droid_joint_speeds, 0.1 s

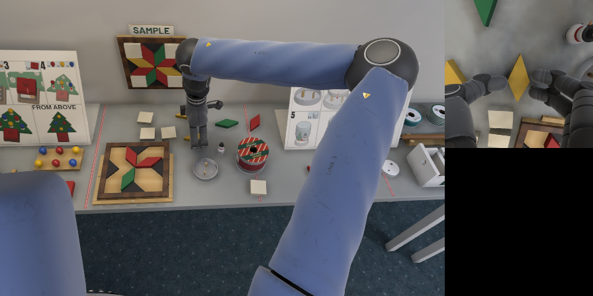R joints 113 16 -114 104 -68 17 -28, 722 27 13, 0 0 -100, -91 -42 0, 34, tips 0 -29 159, 15 27 160, -15 27 160. Torso joints 505. Base. Camera 78 -155 859, 59 8 -80, 23 -97 7

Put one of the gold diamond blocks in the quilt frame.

[0.00, 0.00, 0.00, 0.00, 0.00, 0.00, 0.00, 0.83, 0.000, 0.012, 0.002, 0.000, -0.014, 0.000, 0.000, -0.017, 0.000, 0.000, 0.000, 0.000, 0.00]
